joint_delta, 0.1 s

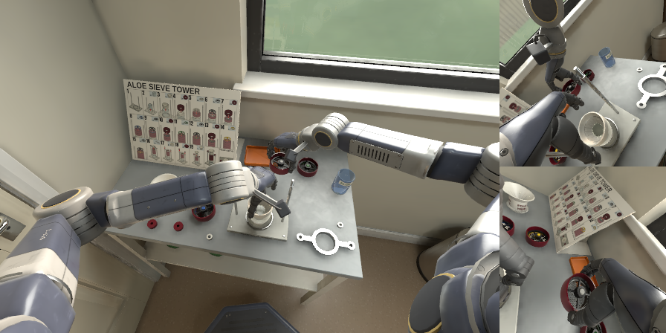R joints 46 79 -104 85 76 -38 8, 563 -153 118, 0 1 -100, 81 58 0, 70, tips 15 5 124, 24 89 125, 6 90 125, -10 43 56, -22 42 50. L joints 18 59 -87 106 34 -75 48, 412 -67 150, -1 1 -100, -79 61 1, 92, tips 15 7 124, 24 -101 125, 6 -100 125, -10 -41 66, -22 -39 60. Torso joints 609. Base. Head -5 52. Camera 109 -8 684, 62 -5 -79, -9 -100 0

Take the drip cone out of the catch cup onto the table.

R511466488462562522353485t501510500i500494500m500495500r500500500l501499500 L507480478481465520515499t500500500i500500500m500500500r500500500l501500499 T499 B500500500
